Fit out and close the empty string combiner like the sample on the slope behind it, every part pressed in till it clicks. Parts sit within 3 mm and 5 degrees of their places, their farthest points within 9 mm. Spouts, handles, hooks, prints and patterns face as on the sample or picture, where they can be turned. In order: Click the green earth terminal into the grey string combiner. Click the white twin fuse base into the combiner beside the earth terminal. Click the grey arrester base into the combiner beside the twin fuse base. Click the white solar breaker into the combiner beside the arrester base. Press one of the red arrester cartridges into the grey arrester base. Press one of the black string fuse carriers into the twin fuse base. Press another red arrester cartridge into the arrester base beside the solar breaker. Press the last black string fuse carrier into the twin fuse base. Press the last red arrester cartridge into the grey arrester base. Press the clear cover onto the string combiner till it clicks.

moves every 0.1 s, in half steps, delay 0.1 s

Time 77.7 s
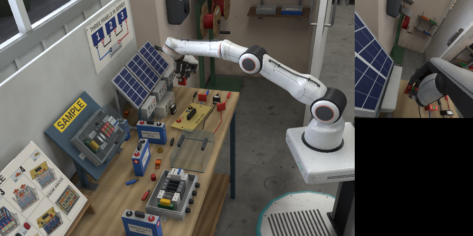C536 R484745688484598509559503580009t520550676i526581678m506580677r486558584l470558575e568674596

R498482402503496507500t508553472i504469486m500476486r499501497l500501497
R497498394503496507500
R497498389503496507500t504553472m499478487r499502498l500501499
R496498392500494506500
R497498394500494506500
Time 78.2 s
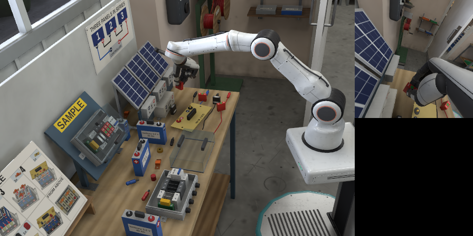C536 R483741661476596512556504583008t525550676i529581678m512579677r486559580l469559572e576654580

R496498392500496506500t502553472i498471486r500502499
R495498390500496506500
R495500390500494504500i496472487m493475485
R494498393500494504500i491476489m492472484
R494498393499494503500
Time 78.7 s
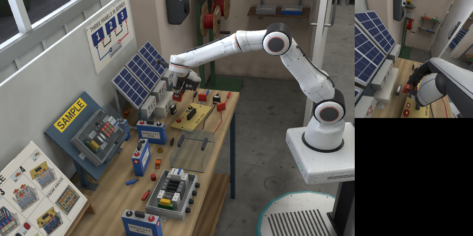C536 R481741632470595512552505585009t521550676i533579678m512582678r486561579l469560572e583645567

R494498393501494502500t507552473i496473487
R493500395501494502500
R492500393
R494500393497496499500
R494498393497494499500t507552473i493475489
